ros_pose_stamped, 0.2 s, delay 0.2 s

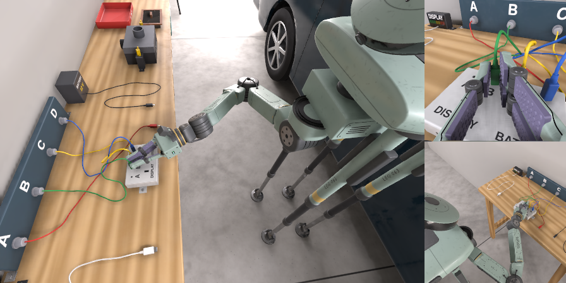R 775 8 941, 91 37 -18, 37 -93 1, 11. Base. Camera 602 373 1532, -12 -57 -81, -99 14 4
pose: {position: {x: 0.7751, y: 0.0081, z: 0.9406}, orientation: {x: -0.753, y: -0.149, z: -0.630, w: 0.119}}
gripper: {position: 0.0106}
base: {forward: 0.0000, left: 0.0000, turn_left: 0.000}

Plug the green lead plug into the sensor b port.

pose: {position: {x: 0.7771, y: 0.0082, z: 0.9286}, orientation: {x: -0.764, y: -0.149, z: -0.616, w: 0.118}}
gripper: {position: 0.0000}
